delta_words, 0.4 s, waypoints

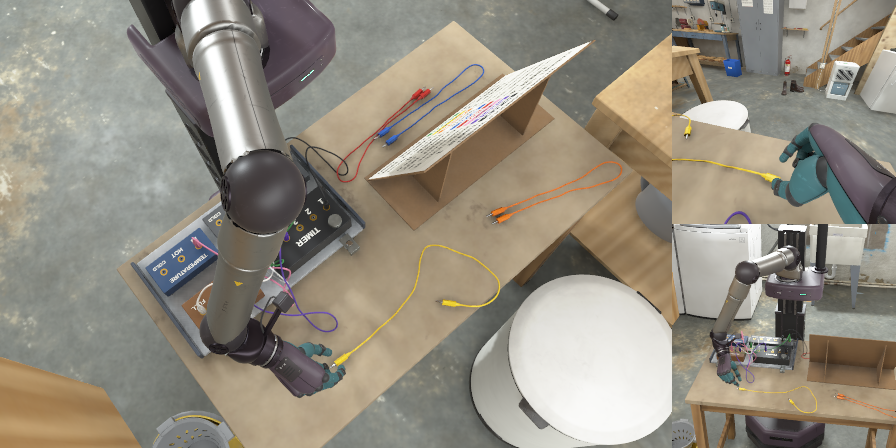R -60 1111 185, 47 84 28, 58 -5 -81, 13, tips 13 26 124, 15 65 125, 7 43 74, -10 40 65, -21 39 59. Base. Camera 1149, -5 92 38, 100 5 0

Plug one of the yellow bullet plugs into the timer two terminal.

R left 2 up 77 near 2 cw 13 tipleft 23 close 3t502503500i500499500m500500500r500500501l500500500 B500500500
